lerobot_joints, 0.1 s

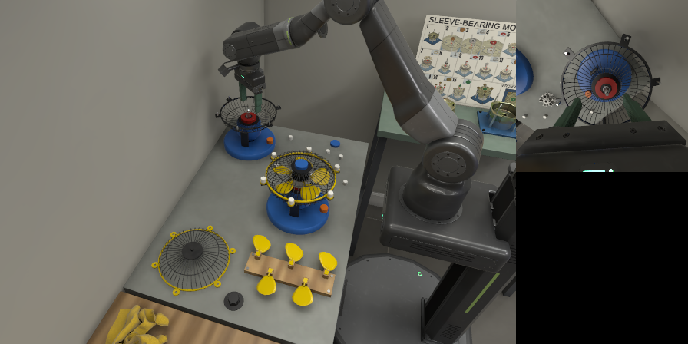R joints 12 51 62 -1 67 115, 648 -197 183, 0 -1 -100, 80 -61 1, 76. Torso joints 482. Base. Camera 287 779 862, 24 -68 -69, -95 -31 -2
{"j1.pos": 12.2, "j2.pos": 50.7, "j3.pos": 62.1, "j4.pos": -0.7, "j5.pos": 67.0, "j6.pos": 115.3, "grip.pos": 70, "t1.pos": 481.8, "forward.pos": 0.0, "left.pos": 0.0, "turn_left.pos": 0.0}

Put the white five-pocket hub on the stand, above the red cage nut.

{"j1.pos": 12.1, "j2.pos": 44.9, "j3.pos": 71.1, "j4.pos": -0.6, "j5.pos": 63.8, "j6.pos": 100.1, "grip.pos": 70, "t1.pos": 481.8, "forward.pos": 0.0, "left.pos": 0.0, "turn_left.pos": 0.0}
